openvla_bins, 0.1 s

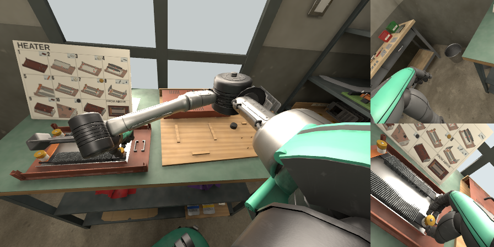R -217 87 436, -10 71 70, -20 -70 69, 18, tips 11 29 124, 24 61 125, 6 64 125, -10 43 56, -22 42 51. L -548 218 107, -9 72 69, 91 34 -23, 96, tips 15 12 123, 21 -106 124, 4 -106 125, -13 -107 122, -28 -104 102. Base. Head -35 37. Camera 446, 9 -71 -70

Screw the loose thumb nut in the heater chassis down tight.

128 128 128 128 128 128 55 128 127 128 128 128 128 128 128 128 128 128 128 128 128 128 128 128 128 128 128 128 255 128 128 128 128 128 128 128 128 128 128 128 128 128 128 128 128 128 128 128 128
